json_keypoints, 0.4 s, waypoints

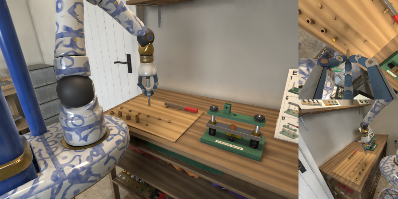R 395 51 176, 0 1 -100, 34 -94 -1, 6, tips 0 -13 145, 10 5 145, -8 5 145. Base. Camera -104 -559 464, 59 72 -38, 76 -65 -6
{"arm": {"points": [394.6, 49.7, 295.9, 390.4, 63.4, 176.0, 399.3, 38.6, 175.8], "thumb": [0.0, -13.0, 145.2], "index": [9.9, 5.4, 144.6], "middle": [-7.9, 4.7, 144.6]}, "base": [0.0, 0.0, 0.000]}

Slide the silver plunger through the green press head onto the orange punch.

{"arm": {"points": [420.9, -19.8, 317.6, 412.9, -13.6, 197.6, 429.2, -25.2, 197.6], "thumb": [0.0, -1.3, 139.2], "index": [-3.6, -2.8, 136.1], "middle": [5.2, -2.7, 136.2]}, "base": [-0.1, 0.0, 0.000]}
